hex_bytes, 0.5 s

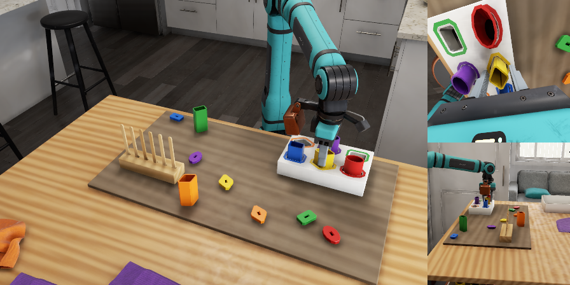R 278 692 873, 0 100 0, -44 0 -90, 44. Camera 1652, -2 59 81, 100 4 0

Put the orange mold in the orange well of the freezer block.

7508945CC8027FE77098D
